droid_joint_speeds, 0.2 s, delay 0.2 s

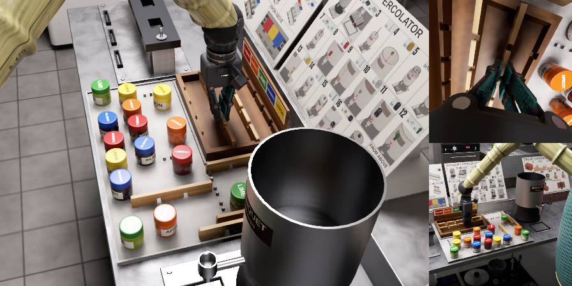R joints 125 -16 14 82 -5 -42 135, 816 57 54, 0 -2 -100, -93 36 0, 7. Torso joints 599. Camera 232 -666 842, 45 56 -69, 80 -60 2

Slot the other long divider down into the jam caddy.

[-0.02, 0.02, 0.02, -0.02, 0.00, -0.01, -0.04, 1.00, 0.000]
